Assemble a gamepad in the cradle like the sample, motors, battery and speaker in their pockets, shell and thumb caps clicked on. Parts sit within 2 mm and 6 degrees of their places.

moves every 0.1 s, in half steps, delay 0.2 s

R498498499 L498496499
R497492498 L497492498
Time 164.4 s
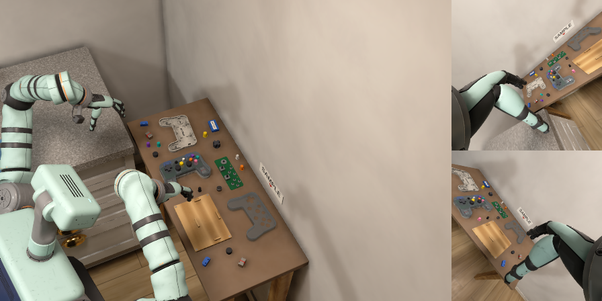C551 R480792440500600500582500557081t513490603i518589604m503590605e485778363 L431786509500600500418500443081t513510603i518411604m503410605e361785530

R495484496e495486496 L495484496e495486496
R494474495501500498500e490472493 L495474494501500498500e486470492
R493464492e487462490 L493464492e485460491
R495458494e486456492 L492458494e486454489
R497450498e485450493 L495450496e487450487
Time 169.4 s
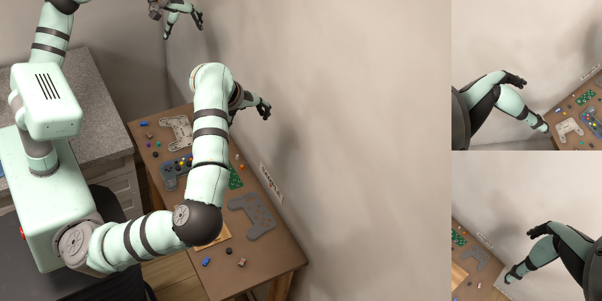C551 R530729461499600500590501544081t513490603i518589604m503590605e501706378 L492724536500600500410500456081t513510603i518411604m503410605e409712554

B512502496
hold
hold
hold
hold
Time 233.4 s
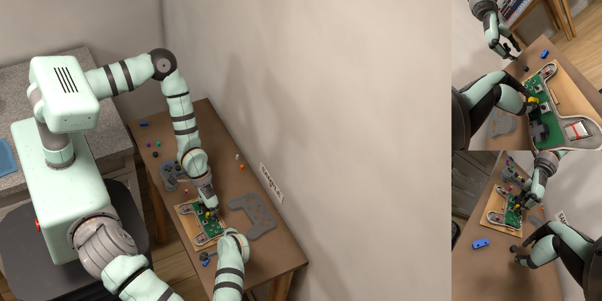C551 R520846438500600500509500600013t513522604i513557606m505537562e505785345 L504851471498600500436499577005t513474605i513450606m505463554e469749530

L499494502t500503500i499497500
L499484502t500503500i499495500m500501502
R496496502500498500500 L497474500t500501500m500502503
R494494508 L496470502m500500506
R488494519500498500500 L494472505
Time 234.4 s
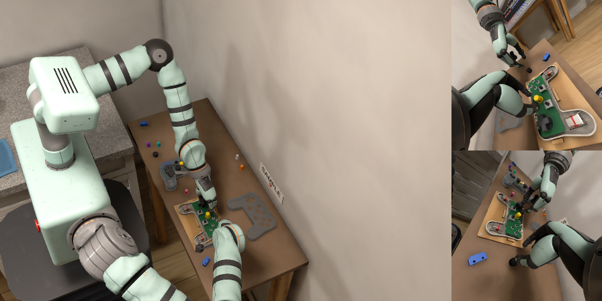C551 R513845449499600500504500600013t512522604i513557606m505537562e510793357 L501845477498600500438499578011t513478605i513444605m505464560e464743538

R434496608500486500500 L433498607500512500500m500499501
R436496607500486500500 L433498607500512500500
R436496607501486498500 L436498607500510500500
R439502599501488498500 L436498607500510500500
R447508588502488501500 L434498608500512500500e405498551
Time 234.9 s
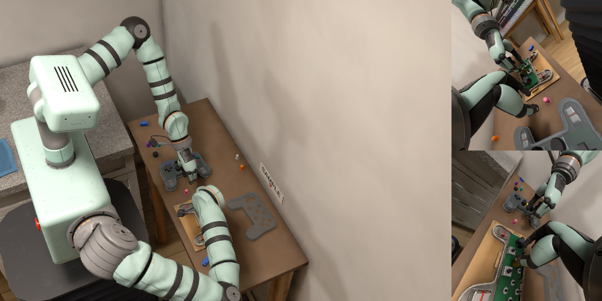C551 R496845479500600499491501600013t513522604i513557606m505537562e513802388 L484845506499600500445500584012t513478605i512444605m505463562e442742560

R464514560502492501500 L434498608500512500500e404500542
R479518534501496498500 L436498607502510501500e410500532
R490514513 L440502598502510501500e418514525
R497508500502500501500 L450510585502510501500e426528521
R501502496 L465516562502506501500e449528514
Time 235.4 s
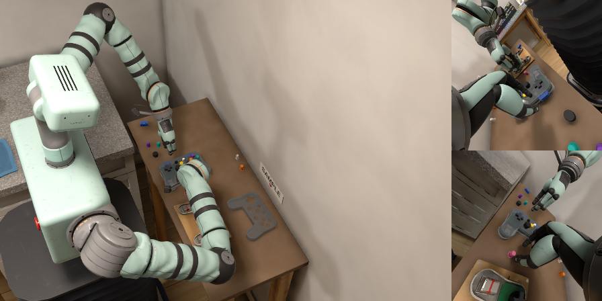C551 R485849498500600499483501599013t513522604i513557606m505537562e510806404 L466845536500600499454501589012t513478605i512444605m505463562e415743571

L478520536e474526508
L489516514502502501500
L498508503
hold
hold
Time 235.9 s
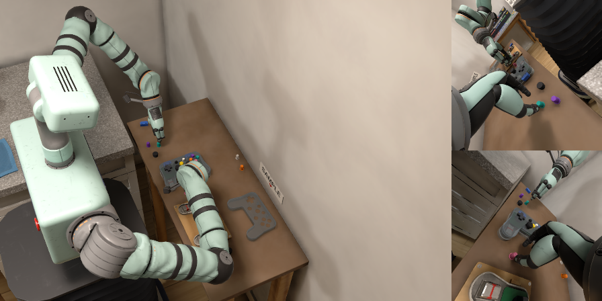C551 R485850497500600500483500599013t513522604i513557606m505537562e509806404 L459850548500600500458500591012t513478605i512444605m505463562e408748573

hold
hold
hold
R501498496 L499498494
L500496493
R499496494
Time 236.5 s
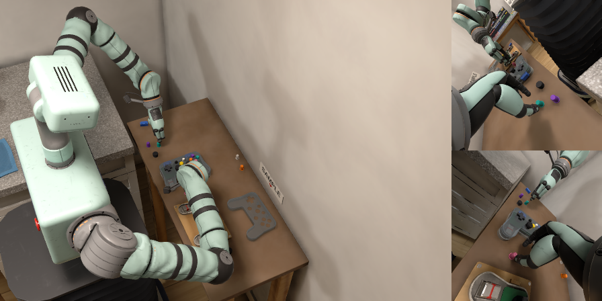C551 R486850497500600500483500599013t513522604i513557606m505537562e509806404 L460850548499600500458500591012t513478605i512444605m505463562e408749573

hold
hold
R500512500
R502528501t500503500i500497500
R501528498t500505500i500494500
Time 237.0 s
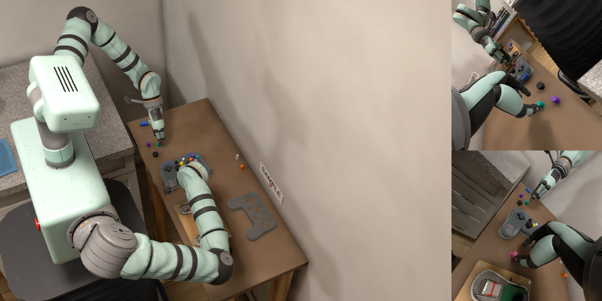C551 R486850497500600500483500599013t513522604i513557606m505537562e509807404 L460850547499600500458500591012t513478605i512444605m505463562e408748573

R500522497
R500512497t500504500i500494500
R500504497t500504500i501495500
Rt500504500
Rt500501500
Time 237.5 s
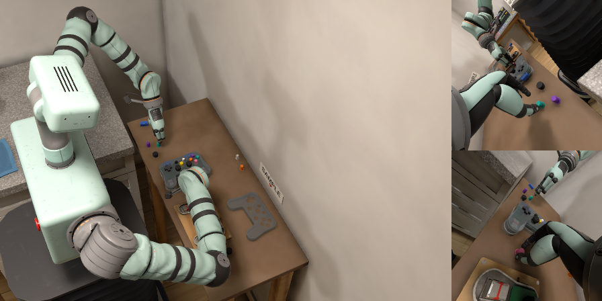C551 R486857497500600500483500599004t513527604i513550606m505537562e507809403 L460850547499600500458500591012t513478605i512444605m505463562e408748573

R500486497t501504498i501493497m500500499
R500470497t501507498i501491497m500500497
R503446490e514482495
R509432479t501509498m500500497
R523446454m500500497
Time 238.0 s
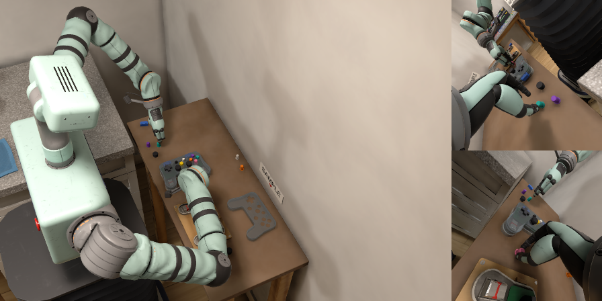C551 R486853497500600500483500599003t513527604i513547605m505537560e509807403 L460850547499600500458500591012t513478605i512444605m505463562e408748573

R537470425
R551486401
R558494388m500500498
R557498390
R550502402
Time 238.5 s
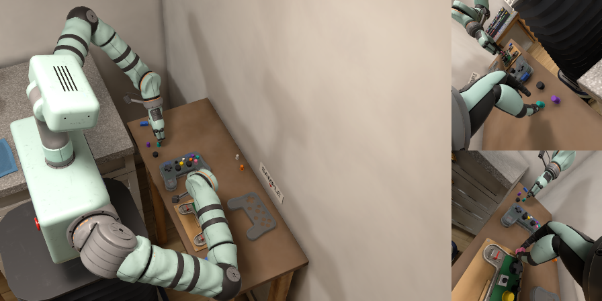C551 R496843479500600500483500599002t513528604i513548606m505537557e515799381 L460850547499600500458500591012t513478605i512444605m505463562e408748573

R536512430m500500498
R523522457
R510524480
R502520494
R498512499
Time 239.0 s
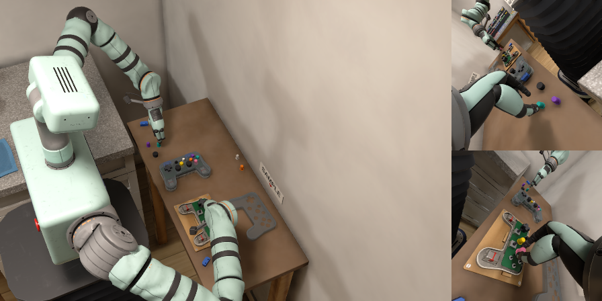C551 R506847460500600500483500599002t513528604i513548606m506537554e512795365 L460850547499600500458500591012t513478605i512444605m505463562e408748573

R498502499
hold
hold
R500504500499500504500 L500506500
R500510500498500509500 L500516500500500497500
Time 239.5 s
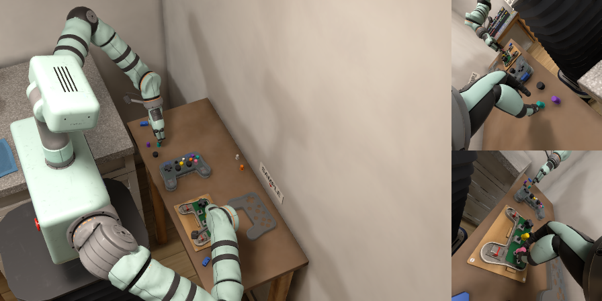C551 R507849459500600500483500599002t513528604i513548606m506537554e512796365 L460850547499600500458500591012t513478605i512444605m505463562e408748573

R500510500 L500522500
R500508500 L498524499
R498506499 L498518499
R498502496 L498510499
R498500496 L498504499
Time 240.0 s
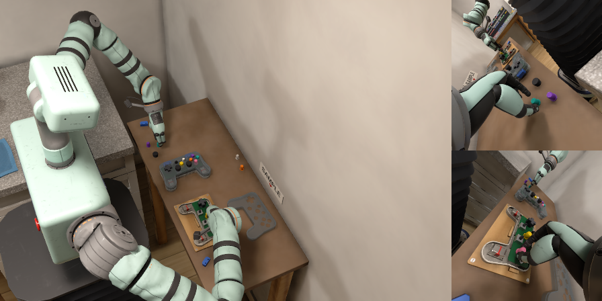C551 R507852460496600499483500599002t513528604i513548606m506537554e512797366 L460856548501600500458500591012t513478605i512444605m505463562e410753574

hold
L500496497
hold
hold
hold
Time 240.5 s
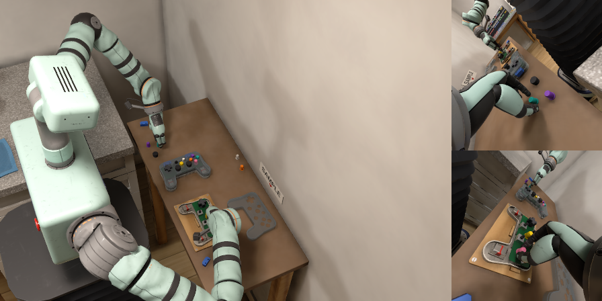C551 R507853460496600499483500599002t513528604i513548606m506537554e511797366 L460857547501600500458500591012t513478605i512444605m505463562e410754574

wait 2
R498496499t501505498i501495498 L498498499t500496500i500502500
Rt500502500i500498500 L500500497t500495500i500504500
R498496499t500499500i500501500 Lt500495500
Rt500499500i500501500 Lt500495500i500504500
Rt500498500i500502500 Lt500495500i500504500
R500494497t500498500i500503500 L498494499t500496500i501504500
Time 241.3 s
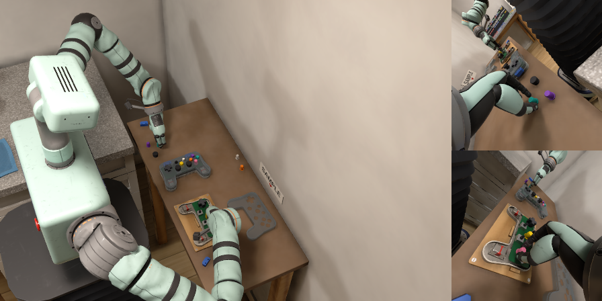C551 R507852460496600499483500599004t513527605i513549606m506537554e511797366 L460857547501600500458500591006t513473605i513447605m505463562e410754574

R498484499t500496500i499506500m500500502 L498484499t500498500
R498474499t500497500m500499504 L498470499t500496499i500504499m500500499
R500470497t500499500m500500504 L498448496t501492497i501507497m500500497
R502472497m500500503 L500432493
R518480493m500501503 L511444476500502500500t501491498i501508498m500500497e490472497
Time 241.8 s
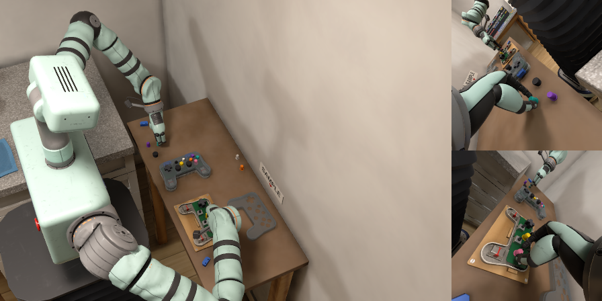C551 R507849460496600499483501599010t513523605i513555606m506537557e513795365 L460853547501600500458500591002t513471605i513449605m505463562e408749573

R540492488t500499500m500500502 L524468453500504500500t501492498m500500497e515490497
R570498481501500498500i500501500m500500502 L543486425500508500500
R597498476501500496500e504490495 L556494401500508500500m500500497
R610498471501500496500m500500502 L563496389500508500500
R609498470501500496500 L565496383500510500500
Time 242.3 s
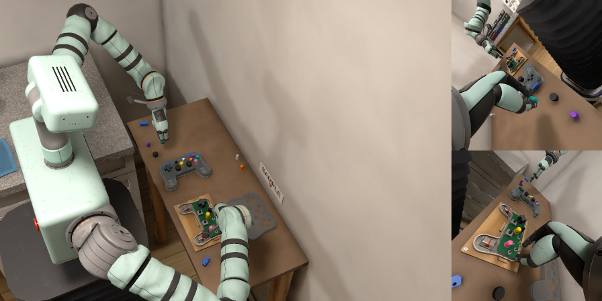C551 R519846457497600499483500599012t513523605i512556606m506537560e514791364 L467843535501600500462500592001t513470605i513450606m506463557e417745571

R596496473501500496500 L563496382500510500500m500500498
R579496480501500496500 L560496382498510499500
R551496486 L561496381498510499500
R523496493 L563496382498510499500
L563496385500508497500
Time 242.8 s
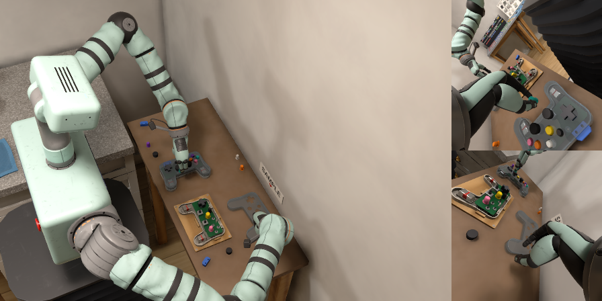C551 R545846450499600500482500598012t513522605i512557606m506537562e516789366 L485843503500600500470500596001t513470605i513450606m506463554e448744556

L563498385500508497500
R497496500 L563498385498510499500
L561496388498510499500
L552496406500508497500
L540498428500504497500
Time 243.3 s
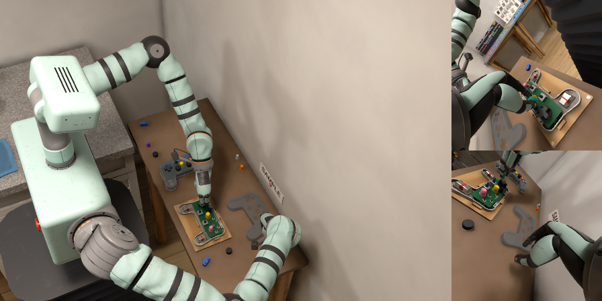C551 R547846450500600500483500598012t513522605i512557606m506537562e516789367 L503843471499600500479500598001t513470605i513450606m506463554e469748531

L523510457498502499500
L509522485
L501522498
L496520502
hold
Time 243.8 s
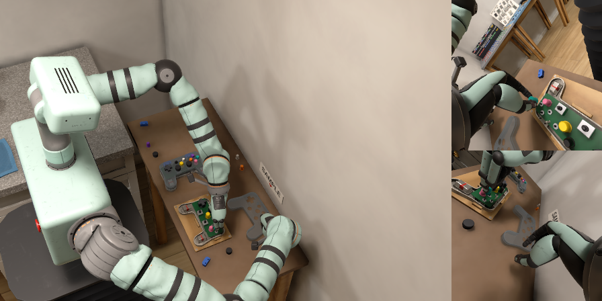C551 R547846450500600500483500598012t513522605i512557606m506537562e516789367 L511846458500600500483500599001t513470605i513450606m506463554e473753521

L499502502
hold
L497496500
hold
hold
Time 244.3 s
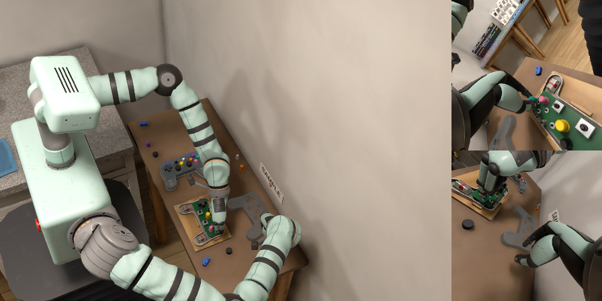C551 R547846450500600500483500598012t513522605i512557606m506537562e516789367 L511849458500600500483500599001t513470605i513450606m506463554e473755520

R498496503 L498498503
R496496505 L496498505
hold
L496496502
hold
